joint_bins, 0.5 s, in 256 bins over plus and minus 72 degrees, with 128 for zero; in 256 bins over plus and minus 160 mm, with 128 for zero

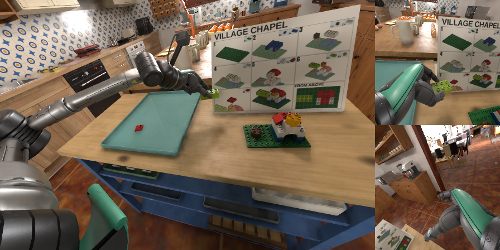R joints 43 109 31 120 -90 82 -65, 467 -318 424, 72 43 -54, 50 -87 -1, 96, tips 15 -12 123, 21 106 124, 4 106 125, -13 107 122, -28 104 102. L joints 132 89 -105 123 -114 52 -87, 584 298 118, 37 -53 -76, -82 -58 0, 14, tips 15 -27 124, 15 -68 125, 6 -45 63, -10 -42 56, -22 -42 51. Torso joints 110. Base. Head 38 25. Camera 212 57 346, 54 56 -63, 58 -79 -19

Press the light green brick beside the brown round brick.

129 129 127 128 129 127 128 255 128 128 128 128 128 128 128 128 128 128 128 128 128 128 128 141 108 110 142 113 128 158 0 128 128 128 128 128 128 128 128 128 128 128 128 128 128 128 127 128 128 128 128 128
